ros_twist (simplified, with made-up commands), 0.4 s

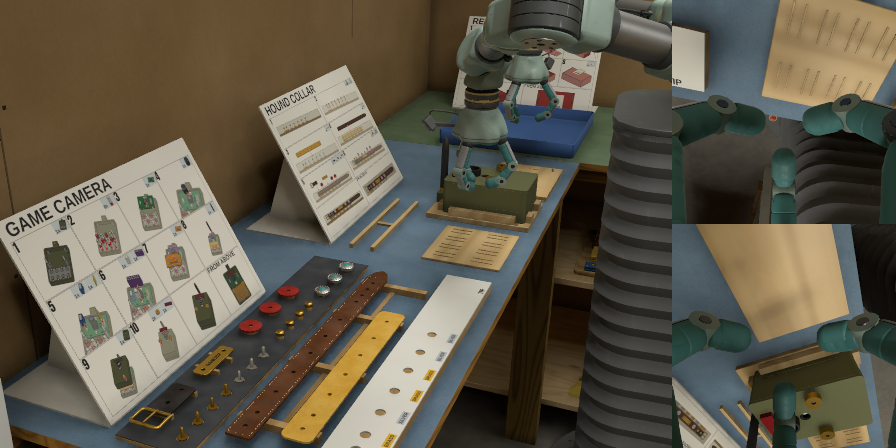R 404 -222 162, -1 1 -100, -58 81 1, 49, tips 0 -33 134, 28 16 134, -28 17 134. L 420 225 152, -1 -1 -100, 64 -77 0, 29, tips 0 23 133, 20 -11 133, -19 -11 133. Base. Camera 173 1632 663, 32 -87 -38, -94 -34 0

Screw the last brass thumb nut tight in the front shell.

finished: true
